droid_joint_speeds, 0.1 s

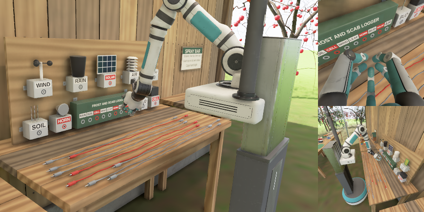R joints -20 43 124 -121 46 -47, 610 40 128, 70 -39 -60, -71 -23 -67, 25, tips 0 -25 145, 18 -6 145, 11 15 145, -11 15 145, -18 -6 145. Torso joints 766. Base. Camera -370 1099 514, 58 -78 -25, -79 -60 6

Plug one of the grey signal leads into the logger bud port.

[0.00, 0.00, 0.00, 0.00, 0.00, 0.00, 0.84, 0.000, 0.050, -0.022, -0.069, 0.024, -0.038, -0.048, -0.061, -0.038, 0.044, -0.061, -0.038, 0.070, 0.024, -0.039, 0.000, 0.000, 0.000, 0.00]
